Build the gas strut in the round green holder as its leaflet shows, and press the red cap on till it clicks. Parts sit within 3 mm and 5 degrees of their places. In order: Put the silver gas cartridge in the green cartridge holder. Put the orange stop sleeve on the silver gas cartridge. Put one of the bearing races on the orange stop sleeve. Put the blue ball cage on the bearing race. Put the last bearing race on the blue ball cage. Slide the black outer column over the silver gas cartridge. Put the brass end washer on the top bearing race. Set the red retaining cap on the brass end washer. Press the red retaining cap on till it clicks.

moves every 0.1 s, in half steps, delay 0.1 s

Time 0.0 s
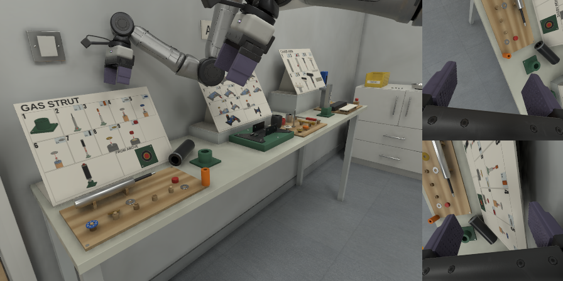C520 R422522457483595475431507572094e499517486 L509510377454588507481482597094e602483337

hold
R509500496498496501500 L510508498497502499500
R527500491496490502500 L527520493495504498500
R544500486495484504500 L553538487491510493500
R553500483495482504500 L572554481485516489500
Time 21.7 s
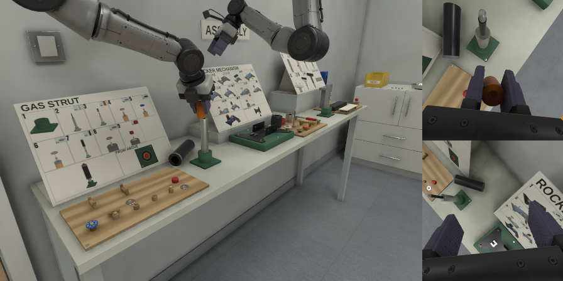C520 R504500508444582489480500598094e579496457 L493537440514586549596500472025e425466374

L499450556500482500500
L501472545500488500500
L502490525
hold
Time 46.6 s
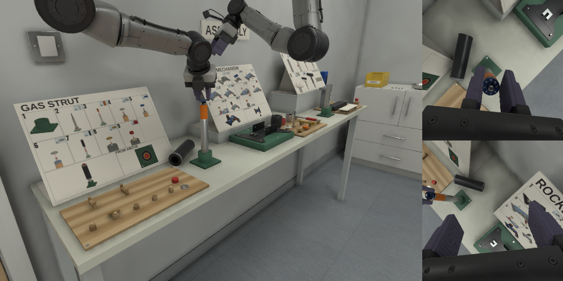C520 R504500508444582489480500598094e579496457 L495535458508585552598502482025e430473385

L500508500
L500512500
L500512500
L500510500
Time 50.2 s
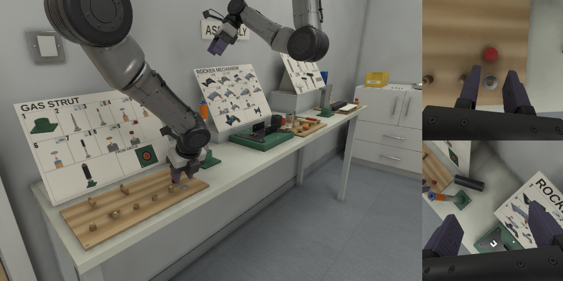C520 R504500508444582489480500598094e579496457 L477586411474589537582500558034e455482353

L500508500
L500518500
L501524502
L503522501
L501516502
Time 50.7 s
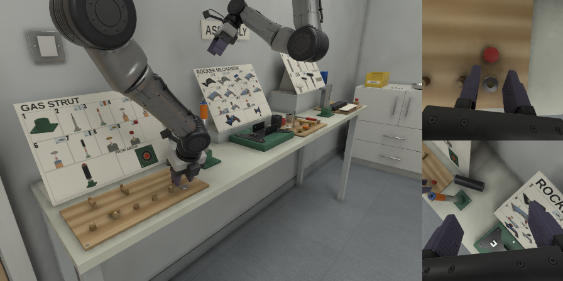C520 R504500508444582489480500598094e579496457 L477589411474589537582500557034e457484355

L500510500
hold
hold
L500502500500500500486
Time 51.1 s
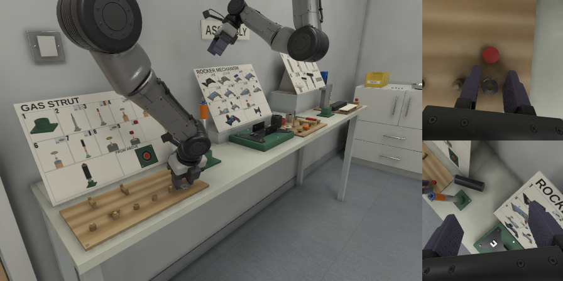C520 R504500508444582489480500598094e579496457 L477591412474589537582500557034e458485356

hold
hold
hold
hold
hold
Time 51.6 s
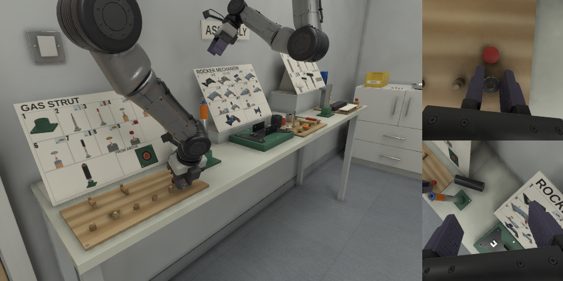C520 R504500508444582489480500598094e579496457 L477591411474589537582500557024e458485356

L500502500500500500495
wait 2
L501482502500502500500
L503460507500506500500
L507432523500514500500
L515414537500522500500e451468496
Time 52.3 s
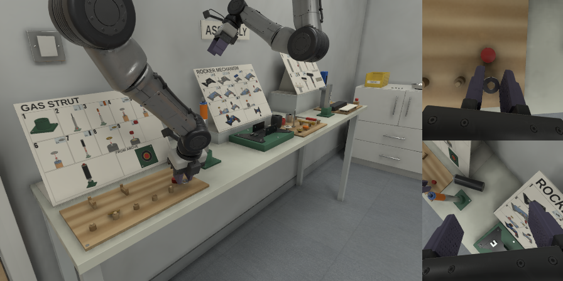C520 R504500508444582489480500598094e579496457 L478583413476589538584500554024e454482354

L520404548500530500500
L521406552500534500500
L524408555502536499500
L525412557502538499500
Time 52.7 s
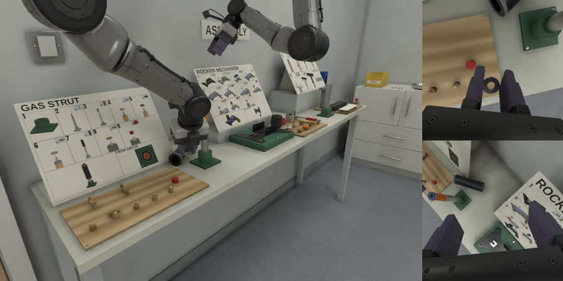C520 R504500508444582489480500598094e579496457 L482564423485589543594500533024e443476355

L525416557500540500500
L524416559500540500500
L526416563500538500500
L527416567500536500500
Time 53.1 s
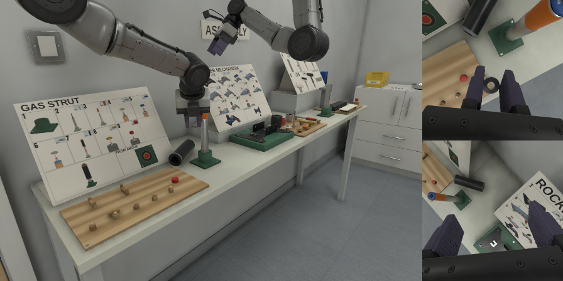C520 R504500508444582489480500598094e579496457 L487546435497589545600500506024e434472363

L529420570500532500500
L526428569499528498500
L520450561499520498500
L515472548500514500500
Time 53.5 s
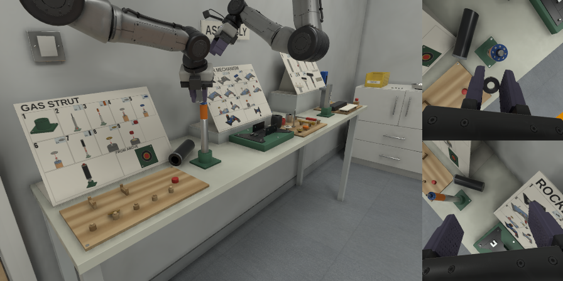C520 R504500508444582489480500598094e579496457 L493531450507589545599500485024e428470378

L509490527
hold
hold
hold
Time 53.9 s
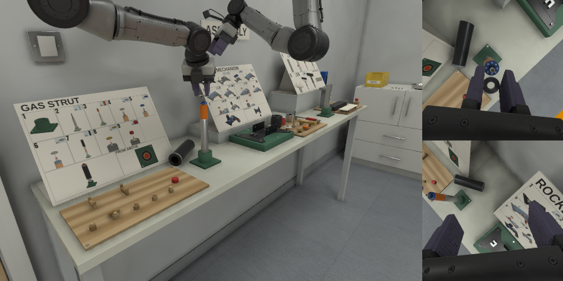C520 R504500508444582489480500598094e579496457 L494531453508589545599500483024e428470382

hold
L503500514
L504500526500502500500
L506500530503504501500
L504500520
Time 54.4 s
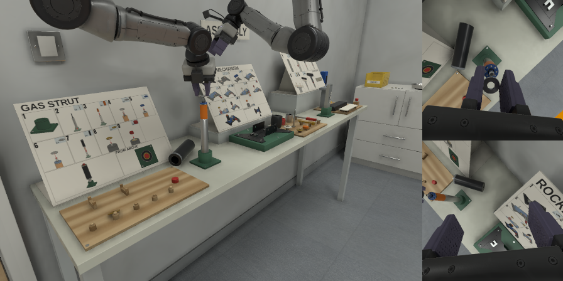C520 R504500508444582489480500598094e579496457 L494531456508589545598500482024e428471386

L501504508
L500508504
L500516500
L502522499
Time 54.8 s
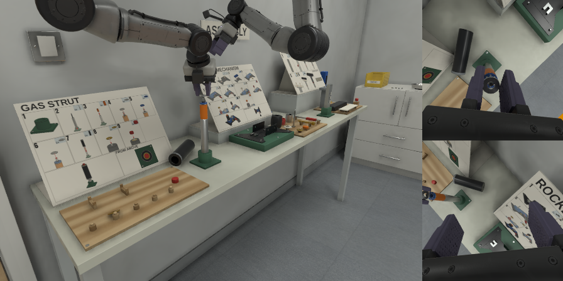C520 R504500508444582489480500598094e579496457 L494532458508589546598501482024e429472387

L500520500
L498512501
L500506500
hold
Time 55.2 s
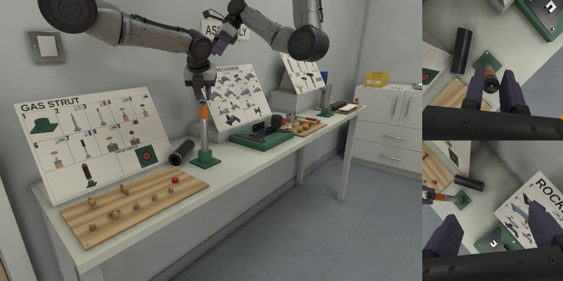C520 R504500508444582489480500598094e579496457 L494535458508589546598501482024e430473387

hold
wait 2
L499498498502500499500
L499498498506500498500
hold
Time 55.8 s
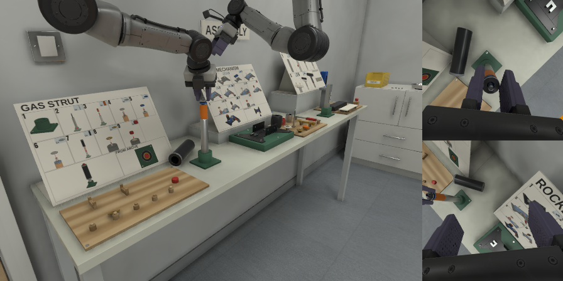C520 R504500508444582489480500598094e579496457 L494535458508588547598500482024e430473386

hold
hold
hold
hold
L500504500
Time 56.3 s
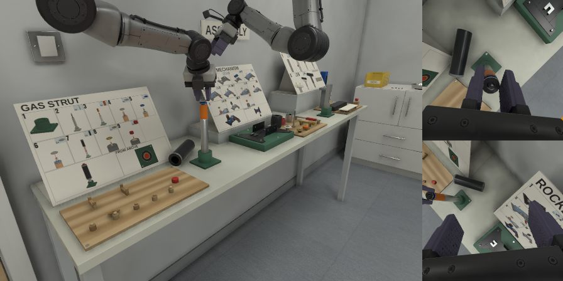C520 R504500508444582489480500598094e579496457 L494535458509587548598500482024e430473385

L500508500
L500508500
hold
hold
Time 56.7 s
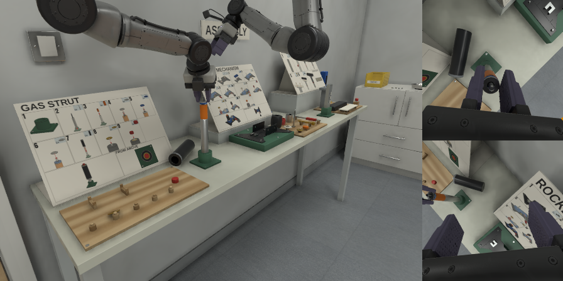C520 R504500508444582489480500598094e579496457 L495536458509588548598500482024e430473385

L500500500500500500515
hold
hold
hold
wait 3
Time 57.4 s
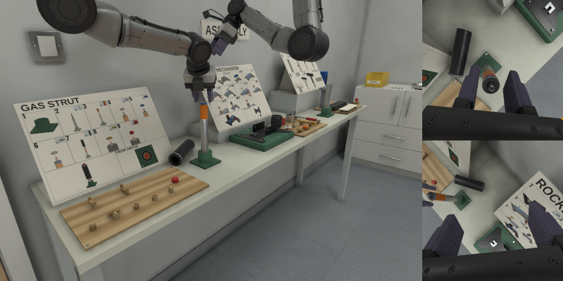C520 R504500508444582489480500598094e579496457 L494536458509587548598500482039e430473385

hold
L500490500
L500470500
L489452511496500502528
L475444528491500504500
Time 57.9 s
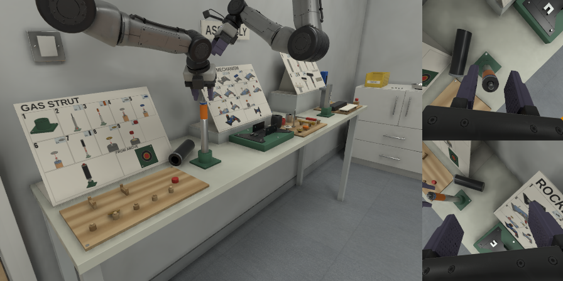C520 R504500508444582489480500598094e579496457 L494531458509588547598500482039e428471386

L462470550486502508500
L457516565482502509500
L459560564479502511500
L465584553477502512500
